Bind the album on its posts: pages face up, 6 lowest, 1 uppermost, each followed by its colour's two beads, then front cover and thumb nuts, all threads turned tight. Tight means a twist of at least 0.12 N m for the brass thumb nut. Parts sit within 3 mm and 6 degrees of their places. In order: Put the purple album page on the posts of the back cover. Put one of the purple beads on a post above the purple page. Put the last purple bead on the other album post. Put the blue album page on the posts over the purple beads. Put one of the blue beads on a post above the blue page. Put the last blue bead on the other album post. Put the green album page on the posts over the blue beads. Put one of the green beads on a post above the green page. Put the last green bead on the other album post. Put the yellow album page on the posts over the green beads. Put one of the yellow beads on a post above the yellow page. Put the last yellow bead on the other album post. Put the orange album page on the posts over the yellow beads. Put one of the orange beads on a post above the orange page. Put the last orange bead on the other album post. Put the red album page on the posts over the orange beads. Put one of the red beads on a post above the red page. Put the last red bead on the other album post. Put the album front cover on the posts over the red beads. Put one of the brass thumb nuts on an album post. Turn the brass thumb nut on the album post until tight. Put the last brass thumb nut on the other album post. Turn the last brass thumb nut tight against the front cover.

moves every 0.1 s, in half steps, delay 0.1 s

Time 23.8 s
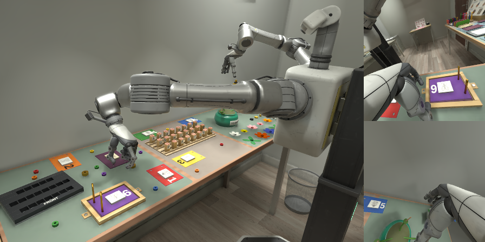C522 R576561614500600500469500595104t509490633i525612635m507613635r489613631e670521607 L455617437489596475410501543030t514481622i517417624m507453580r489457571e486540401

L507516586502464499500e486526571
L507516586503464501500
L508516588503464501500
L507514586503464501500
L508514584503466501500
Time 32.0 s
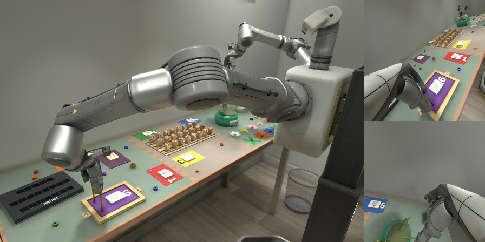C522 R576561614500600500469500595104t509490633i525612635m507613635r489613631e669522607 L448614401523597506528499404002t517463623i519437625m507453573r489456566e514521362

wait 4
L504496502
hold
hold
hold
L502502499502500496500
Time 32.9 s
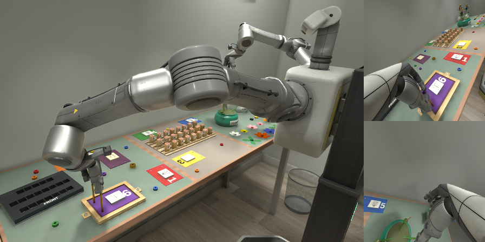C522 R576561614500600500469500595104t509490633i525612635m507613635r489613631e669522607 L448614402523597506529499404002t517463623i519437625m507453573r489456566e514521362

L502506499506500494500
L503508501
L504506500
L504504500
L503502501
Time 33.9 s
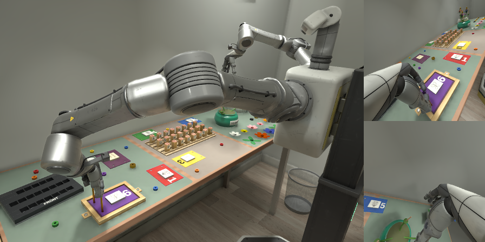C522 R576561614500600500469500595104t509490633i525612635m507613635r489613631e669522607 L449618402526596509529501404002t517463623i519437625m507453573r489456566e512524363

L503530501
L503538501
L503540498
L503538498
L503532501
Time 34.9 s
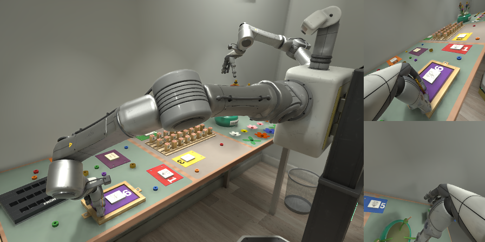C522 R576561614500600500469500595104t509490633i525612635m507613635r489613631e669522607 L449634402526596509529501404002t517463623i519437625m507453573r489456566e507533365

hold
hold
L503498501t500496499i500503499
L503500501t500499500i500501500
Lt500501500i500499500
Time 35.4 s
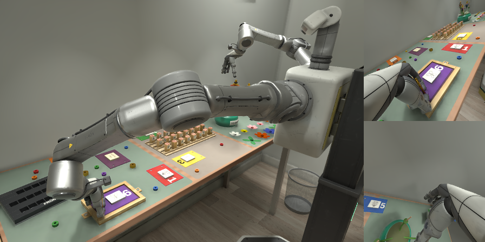C522 R576561614500600500469500595104t509490633i525612635m507613635r489613631e669522607 L449635402526596509529501404002t517463623i519437625m507453573r489456566e506534365

hold
Lt500501500i500498500
L502494499t500502500i500498500
L503480498t500504500i500497500
L504460500t499506500i499494500m500500502r500500502
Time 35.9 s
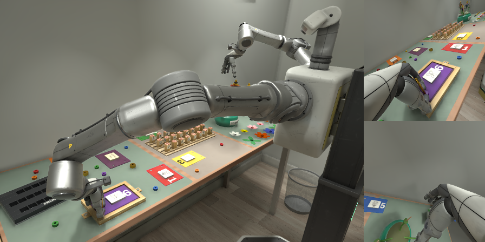C522 R576561614500600500469500595104t509490633i525612635m507613635r489613631e669522607 L448634402526596509529501404005t517465623i519435625m507453573r489456566e506534365

L503436501t499507499i499492499m500500504r500501503
L502416503i499494499m500500505r500501504
L497408514m500500504r500501503
L491416531m500500503r500500502
L480454561
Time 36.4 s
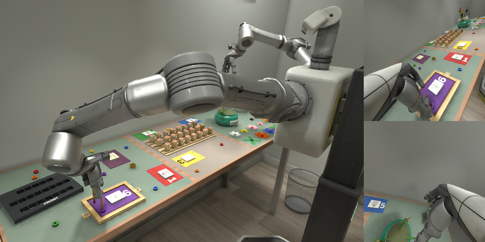C522 R576561614500600500469500595104t509490633i525612635m507613635r489613631e669522607 L448615404526596509529501404016t516472622i518427624m507453579r489457570e512524363

L472498586498500501500r500500501
L468528596
L469536593499500503500
L469540593
L472538594499500503500
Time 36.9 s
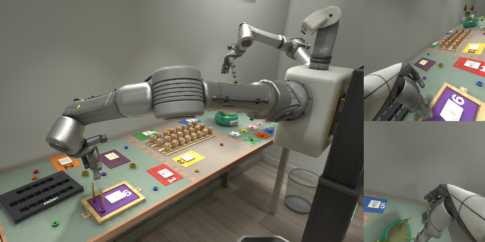C522 R576561614500600500469500595104t509490633i525612635m507613635r489613631e669522607 L440617424526596507529500404016t516472622i518426624m507453580r489457571e505530368

L472540594
L470540590500500504500
L474538578
L482534560
L489526539499498503500
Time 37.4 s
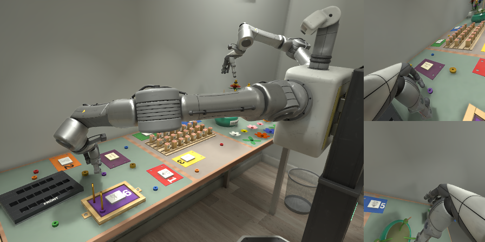C522 R576561614500600500469500595104t509490633i525612635m507613635r489613631e669522607 L431629450525597507528500404016t516472622i518426624m507453580r489457571e494544382

L495516524
L500510512499500503500
hold
L503502501
hold
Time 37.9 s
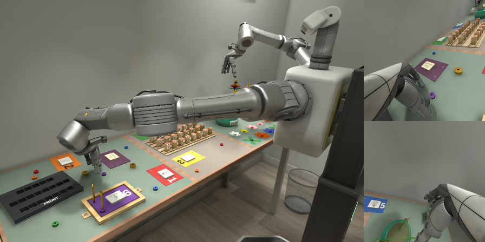C522 R576561614500600500469500595104t509490633i525612635m507613635r489613631e670522607 L430632455523597507529500404016t516472622i518426624m507453580r489457571e491548387

hold
hold
L507502500t501497500i500503500e497498507
L513506502t500498500i500503499
L515510502t500495499i500506498m500500498r500500498
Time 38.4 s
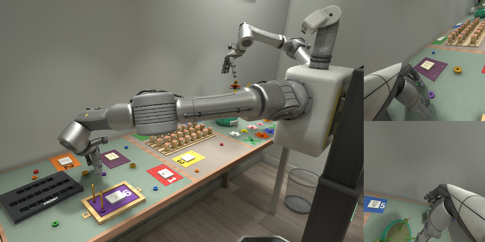C522 R576561614500600500469500595104t509490633i525612635m507613635r489613631e670521607 L430633455523597507529500404014t516471622i518428624m507453580r489457571e491548387

L517516501t500498500i500501500m500500501r499500500
L513514502t500498500i500502500m500499500r499500500
L510510501t500500501i500499501m500500501r500500501
L507506500
L504504500
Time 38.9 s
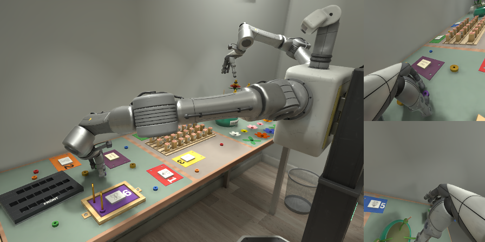C522 R576561614500600500469500595104t509490633i525612635m507613635r489613631e670521607 L433637456523597507529500404010t517468622i518430623m507453580r489457571e492549386

hold
L503498501
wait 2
Lt500498500i500501500
Lt501495500i500505500
Lt501495500
L503498501t501494500i500505500
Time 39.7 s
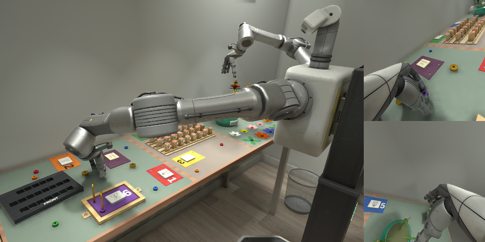C522 R576561614500600500469500595104t509490633i525612635m507613635r489613631e670521607 L433638456523597507529500404006t517465623i518432624m507453580r489457571e492549386

Lt501495500i501505500
Lt501494500i501505500
Lt500498499i500501499
Lt500496498i500503498m500500498r500500498
L503496501m500500497r500500497
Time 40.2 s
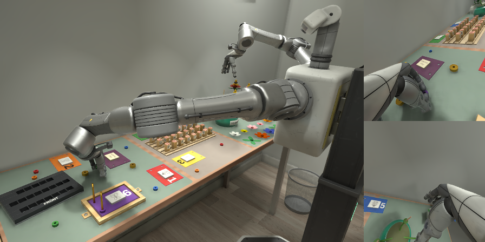C522 R576561614500600500469500595104t509490633i525612635m507613635r489613631e670521607 L433638456523597507529500404001t518461623i519435624m507453580r489457571e492549386

L502488499i501504499m500500496r500500497
L503474498m500500497r500500497
L504454495
L505438485m500499498r500499498
L508432458
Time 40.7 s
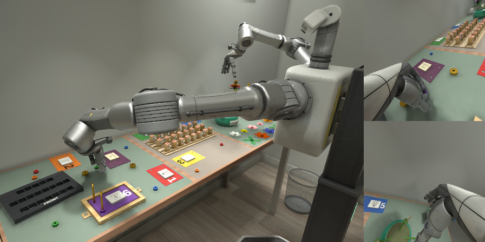C522 R576561614500600500469500595104t509490633i525612635m507613635r489613631e670521607 L434633455523597507529500404001t518461623i519435624m507453575r489457567e493546385

L509436429
L513448408
L515462400502500499500
L515470396
L514472399
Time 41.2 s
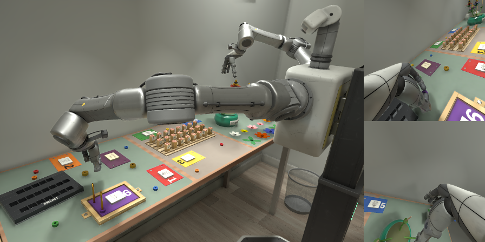C522 R576561614500600500469500595104t509490633i525612635m507613635r489613631e670521607 L436618433523597507529500404002t518461623i519435624m507452574r489456566e501535373

L512478411
L510482427500500500500
L509488448
L507494468
L504500484
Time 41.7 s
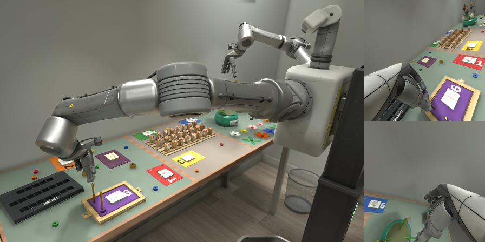C522 R576561614500600500469500595104t509490633i525612635m507613635r489613631e670521607 L439613413522597508529501404002t518461623i519435624m507452574r489456566e507528366

L504502491
hold
hold
hold
L503502501502500499500
L503506501503500498500
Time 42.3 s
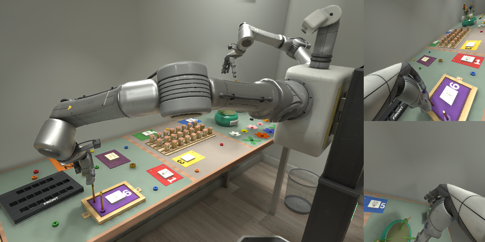C522 R576561614500600500469500595104t509490633i525612635m507613635r489613631e670521607 L439614411523597508529501404002t518461623i519435624m507452574r489456566e508528365

L503506501
L503506501
L504504500
L504502500
L503502501
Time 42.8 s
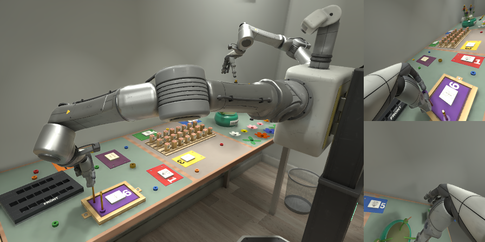C522 R576561614500600500469500595104t509490633i525612635m507613635r489613631e670521607 L439616412524597509529502404002t518461623i519435624m507452574r489456566e507530366

L502504499
L502510499
L503516501e490508511
L503524501
L503528501
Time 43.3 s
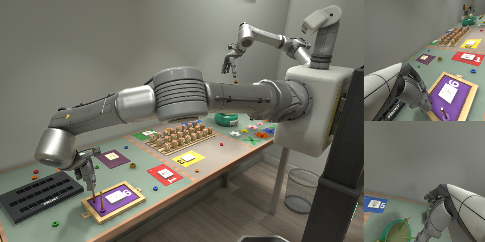C522 R576561614500600500469500595104t509490633i525612635m507613635r489613631e670521607 L439620412524597509529502404002t518461623i519435624m507452574r489456566e506531367

L503536498
L502540499
L503538501
L503532501
L504524500
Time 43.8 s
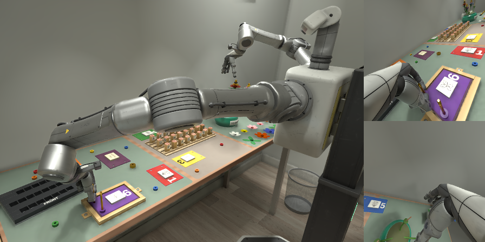C522 R576561614500600500469500595104t509490633i525612635m507613635r489613631e669522607 L439630412524597509529502404002t518461623i519435624m507452574r489456566e503537369

L504518500
L503510501
L503504501
hold
L503498501
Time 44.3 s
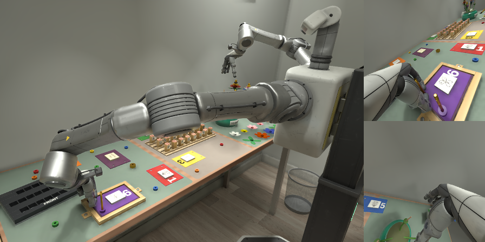C522 R576561614500600500469500595104t509490633i525612635m507613635r489613631e670522607 L439634412524597509529502404002t518461623i519435624m507452574r489456566e502540369

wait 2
L502498499t501498500i500502499
L502500499t500501500i500501500
Li500499500
hold
Lt500501500i500498500
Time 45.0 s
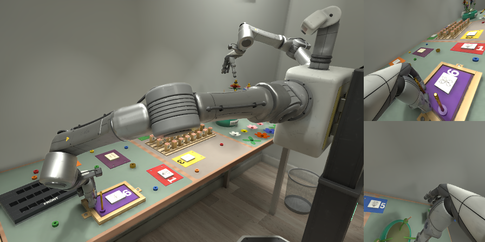C522 R576561614500600500469500595104t509490633i525612635m507613635r489613631e669522607 L439635412524597509529502404002t518462623i519435624m507452574r489456566e502540369

L503494501t499504500i499496500m500500502r500500502
L503478501t499507500i499494500m500501504r500501504
L503458501t499510499i499492499m500501505r500501504
L503434501t498511499i498490499r500500503
L505416504t498511500i498490500m500500502r500500502
L515420529500498500500t498511502i499489502
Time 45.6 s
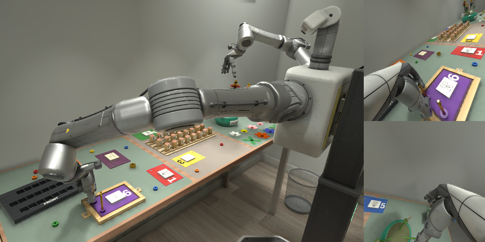C522 R576561614500600500469500595104t509490633i525612635m507613635r489613631e670522607 L439627412524597509529502404017t516472622i518425624m507453579r489457570e504535368

L528436558500496500500t498508503i499493503
L537464582500494500500i500496502m500500501
L543488595501494502500
L545500599499494503500
L544502602499492503500
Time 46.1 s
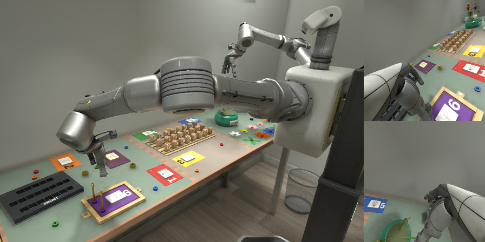C522 R576561614500600500469500595104t509490633i525612635m507613635r489613631e669522607 L446614429523597509533501405034t514484625i516415626m507453580r489457571e509526365

L544502602501492502500
L546502601501494502500
L546502601501494502500e477512523
L545504599501492502500
L544502602499492503500
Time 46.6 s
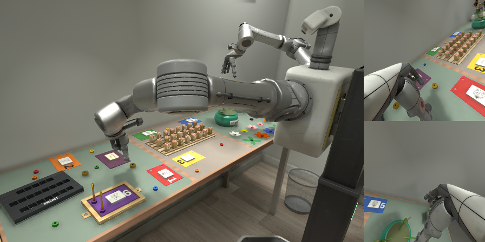C522 R576561614500600500469500595104t509490633i525612635m507613635r489613631e669522607 L458615456521597509539501408034t514484625i516415626m507453580r489457571e506527368

L546504601499494503500
L546504601501494502500
L544504597501492502500
L542504598501492502500
L543504600501492502500
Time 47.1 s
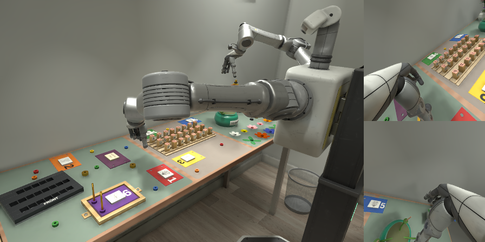C522 R576561614500600500469500595104t509490633i525612635m507613635r489613631e669521607 L469616484519598510544500410034t514484625i516415626m507453580r489457571e497536378

L543504600499492503500
L545504599499494503500
L543502600501494502500
L543504600501492502500
L545504599499492503500e478548599
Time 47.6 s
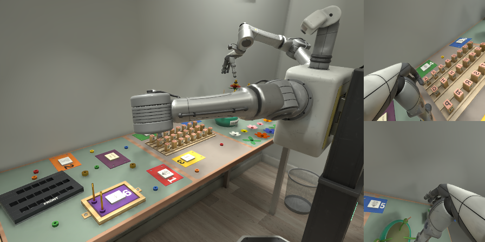C522 R576561614500600500469500595104t509490633i525612635m507613635r489613631e670521607 L481618512517598510550500413034t514484625i516415626m507453580r489457571e488552397

L545502599499494503500
L545502599499494503500
L545504599501494502500
L542502598501494502500
L544502597499492503500e511526612
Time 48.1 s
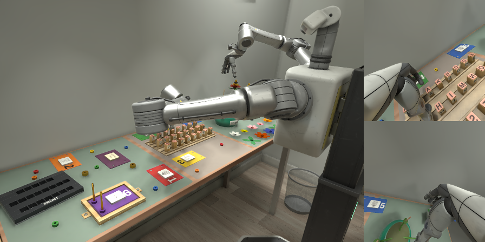C522 R576561614500600500469500595104t509490633i525612635m507613635r489613631e670521607 L493619540515598510555500417034t514484625i516415626m507453580r489457571e484564425

L545502599499492503500e517520615
L545504599501494502500e524518611
L544504597501494502500
L542502598499494503500
L541502597499494503500
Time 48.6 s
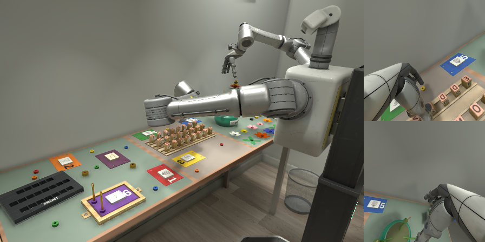C522 R576561614500600500469500595104t509490633i525612635m507613635r489613631e670521607 L504620568514599510560500420034t514484625i516415626m507453580r489457571e490570455

L541504597501492502500e551504605
L541504597501492502500
L542502598501494502500
L542506598501494502500
L541512592502494503500
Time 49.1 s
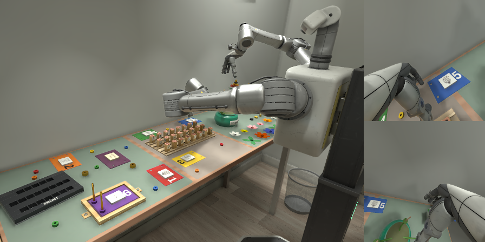C522 R576561614500600500469500595104t509490633i525612635m507613635r489613631e670521607 L515622593512599509565499424034t514484625i516415626m507453580r489457571e504570484

L533522576502494503500e579502578
L523532554501494502500
L510532529
L501526509501498502500
L496516498
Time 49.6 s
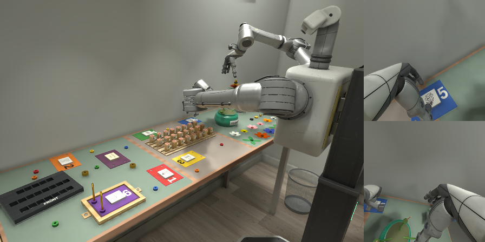C522 R576561614500600500469500595104t509490633i525612635m507613635r489613631e669521607 L524629615511599509569499427034t514484625i516415626m507453580r489457571e523572502

L499508494
L500504496
hold
hold
hold
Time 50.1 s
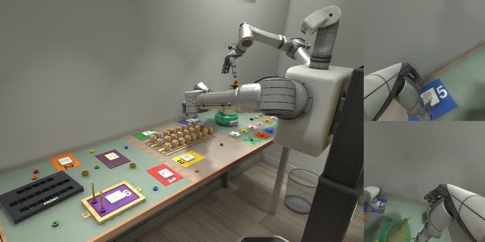C522 R576561614500600500469500595104t509490633i525612635m507613635r489613631e669521607 L524632615510599509569500428034t514484625i516415626m507453580r489457571e524573502

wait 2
L500498496
L499498494
L496496493
hold
L501498497
